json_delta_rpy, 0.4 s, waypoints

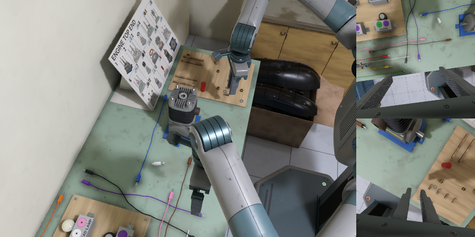R 503 -123 947, 1 0 -100, 39 -92 0, 25. L 504 376 1101, 0 0 -100, 1 -100 0, 128. Base. Camera 466 737 1924, 16 -55 -82, -96 -29 0

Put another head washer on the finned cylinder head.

{"right": {"position": {"x": -49.6, "y": -47.3, "z": -100.9}, "rotation": {"roll": 0.0, "pitch": 0.4, "yaw": 0.0}}, "left": {"position": {"x": 0.2, "y": -0.8, "z": 0.1}, "rotation": {"roll": 0.1, "pitch": 0.0, "yaw": 0.0}}}
